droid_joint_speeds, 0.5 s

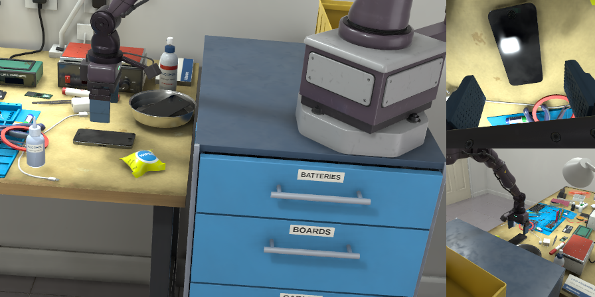R joints -26 80 7 61 -11 39 -8, 444 252 80, 1 0 -100, -69 73 0, 90. Camera -682 1095 711, 61 -65 -45, -70 -71 8

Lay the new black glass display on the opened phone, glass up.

[0.01, -0.19, 0.01, 0.14, 0.01, 0.07, 0.00, 0.00]
